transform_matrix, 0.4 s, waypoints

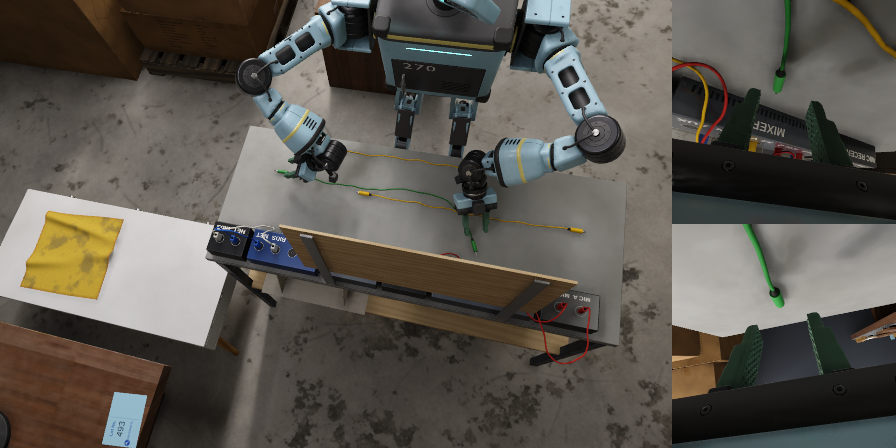R 385 -412 55, 0 -76 -64, 100 0 -1, 44. L 483 193 56, 56 22 -80, -37 93 0, 44. Base. Camera 1023 59 1441, -32 -19 -93, -23 97 -11
right matrix: -0.007 1.000 -0.003 0.385 0.645 0.002 -0.764 -0.412 -0.764 -0.007 -0.645 0.055; gripper: 0.044
left matrix: -0.740 -0.371 0.561 0.483 -0.297 0.929 0.222 0.193 -0.604 -0.002 -0.797 0.056; gripper: 0.044
base: 0.000 0.000 0.000

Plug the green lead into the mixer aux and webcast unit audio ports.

right matrix: -0.005 1.000 -0.002 0.385 0.646 0.001 -0.763 -0.412 -0.763 -0.005 -0.646 0.055
left matrix: -0.740 -0.369 0.563 0.493 -0.297 0.929 0.220 0.192 -0.604 -0.004 -0.797 0.054
